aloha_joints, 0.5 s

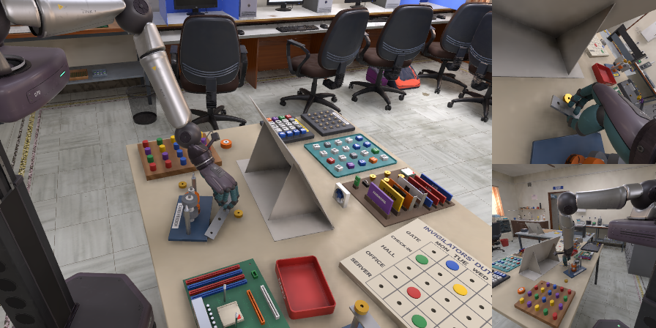R joints -46 96 -34 83 48 -7 30, 555 70 41, 0 -8 -100, 88 -47 3, 11, tips 14 36 123, 25 67 126, 6 57 122, -10 43 56, -22 42 51. Torso joints 959. Camera 604 -729 749, 1 82 -57, 100 1 4
[-0.806, 1.674, -0.587, 1.456, 0.841, -0.128, 0.523, 0.12, 0.014, 0.036, 0.123, 0.025, 0.067, 0.126, 0.006, 0.057, 0.122, -0.010, 0.043, 0.056, -0.022, 0.042, 0.051, 0.959]

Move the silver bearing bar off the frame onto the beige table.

[-1.064, 1.770, -0.748, 1.391, 0.974, 0.055, 0.603, 0.00, 0.018, 0.050, 0.118, 0.022, 0.049, 0.120, 0.006, 0.058, 0.122, -0.010, 0.043, 0.056, -0.021, 0.041, 0.051, 0.959]
